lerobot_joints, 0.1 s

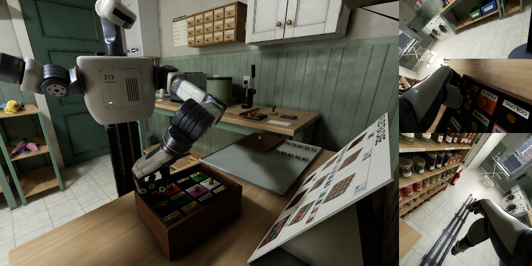R joints 146 65 -117 115 -97 114 -79, 444 -392 355, 0 0 -100, 42 -91 0, 96, tips 15 -12 123, 21 106 124, 4 106 125, -13 107 122, -28 104 102. L joints 70 10 -64 61 98 -88 -71, 564 -29 81, -2 -1 -100, 47 88 -1, 8, tips 15 -30 125, 16 -62 126, 6 -44 67, -9 -41 60, -21 -40 54. Torso joints 661. Base. Camera 970 -127 376, -82 48 -32, 51 86 -1
{"right_j1.pos": 145.9, "right_j2.pos": 64.6, "right_j3.pos": -117.3, "right_j4.pos": 115.3, "right_j5.pos": -96.6, "right_j6.pos": 114.1, "right_j7.pos": -78.5, "right_grip.pos": 100, "right_thumb_x.pos": 14.9, "right_thumb_y.pos": -12.0, "right_thumb_z.pos": 123.1, "right_index_x.pos": 21.1, "right_index_y.pos": 105.7, "right_index_z.pos": 124.2, "right_middle_x.pos": 4.0, "right_middle_y.pos": 106.3, "right_middle_z.pos": 125.3, "right_ring_x.pos": -12.5, "right_ring_y.pos": 106.7, "right_ring_z.pos": 121.6, "right_little_x.pos": -28.1, "right_little_y.pos": 104.4, "right_little_z.pos": 102.2, "left_j1.pos": 70.0, "left_j2.pos": 10.1, "left_j3.pos": -63.9, "left_j4.pos": 61.3, "left_j5.pos": 98.0, "left_j6.pos": -88.0, "left_j7.pos": -71.2, "left_grip.pos": 8, "left_thumb_x.pos": 14.9, "left_thumb_y.pos": -30.3, "left_thumb_z.pos": 124.7, "left_index_x.pos": 15.7, "left_index_y.pos": -62.1, "left_index_z.pos": 125.8, "left_middle_x.pos": 6.5, "left_middle_y.pos": -43.7, "left_middle_z.pos": 66.9, "left_ring_x.pos": -9.4, "left_ring_y.pos": -41.0, "left_ring_z.pos": 59.7, "left_little_x.pos": -21.3, "left_little_y.pos": -40.3, "left_little_z.pos": 54.2, "t1.pos": 661.1, "forward.pos": 0.0, "left.pos": 0.0, "turn_left.pos": 0.0}

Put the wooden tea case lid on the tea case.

{"right_j1.pos": 145.9, "right_j2.pos": 64.6, "right_j3.pos": -117.3, "right_j4.pos": 115.3, "right_j5.pos": -96.6, "right_j6.pos": 114.2, "right_j7.pos": -78.5, "right_grip.pos": 100, "right_thumb_x.pos": 14.9, "right_thumb_y.pos": -12.0, "right_thumb_z.pos": 123.1, "right_index_x.pos": 21.1, "right_index_y.pos": 105.6, "right_index_z.pos": 124.2, "right_middle_x.pos": 3.9, "right_middle_y.pos": 106.3, "right_middle_z.pos": 125.3, "right_ring_x.pos": -12.6, "right_ring_y.pos": 106.7, "right_ring_z.pos": 121.6, "right_little_x.pos": -28.1, "right_little_y.pos": 104.3, "right_little_z.pos": 102.2, "left_j1.pos": 70.1, "left_j2.pos": 10.1, "left_j3.pos": -63.9, "left_j4.pos": 61.3, "left_j5.pos": 98.1, "left_j6.pos": -88.0, "left_j7.pos": -71.2, "left_grip.pos": 8, "left_thumb_x.pos": 14.9, "left_thumb_y.pos": -31.3, "left_thumb_z.pos": 124.7, "left_index_x.pos": 15.7, "left_index_y.pos": -62.5, "left_index_z.pos": 125.9, "left_middle_x.pos": 6.5, "left_middle_y.pos": -43.7, "left_middle_z.pos": 68.9, "left_ring_x.pos": -9.4, "left_ring_y.pos": -38.9, "left_ring_z.pos": 62.7, "left_little_x.pos": -21.3, "left_little_y.pos": -39.3, "left_little_z.pos": 58.2, "t1.pos": 661.1, "forward.pos": 0.0, "left.pos": -0.1, "turn_left.pos": 0.0}
